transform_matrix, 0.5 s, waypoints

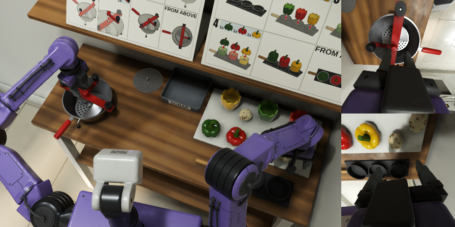R 408 -399 108, 0 0 -100, 0 -100 0, 94. L 507 332 162, 0 0 -100, -96 29 0, 36. Base. Camera -131 -185 1268, 48 15 -87, 22 -97 -4
right matrix: 1.000 0.000 -0.001 0.408 0.000 -1.000 0.000 -0.399 -0.001 0.000 -1.000 0.108; gripper: 0.094
left matrix: -0.295 -0.956 0.002 0.507 -0.956 0.295 -0.001 0.332 0.000 -0.002 -1.000 0.162; gripper: 0.036
base: 0.000 0.000 0.000

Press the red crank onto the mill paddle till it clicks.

right matrix: 1.000 0.000 0.000 0.408 0.000 -1.000 0.000 -0.399 0.000 0.000 -1.000 0.108
left matrix: -0.295 -0.955 0.001 0.451 -0.955 0.295 0.000 0.342 0.000 -0.001 -1.000 0.200
